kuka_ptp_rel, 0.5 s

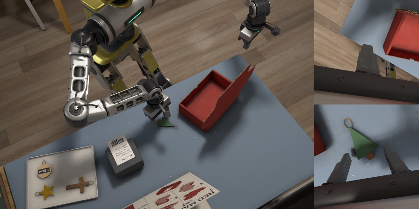R joints 85 53 -98 121 70 -78 74, 405 -190 33, 20 -1 -98, -5 -100 0, 66. L joints 117 36 -111 76 112 -91 34, 521 230 213, -1 0 -100, -2 -100 0, 0. Torso joints 348. Base. Camera 792 -608 1235, -33 34 -88, 76 65 -4

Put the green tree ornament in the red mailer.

R: PTP_REL {A1 -2.10, A2 -0.49, A3 -1.61, A4 -1.25, A5 -2.77, A6 2.26, A7 0.31}
L: PTP_REL {A1 -0.33, A2 0.15, A3 -0.13, A4 0.37, A5 -0.21, A6 0.49, A7 0.15}
L: GRIP(0.1)
SET_torso({t1 4.1})
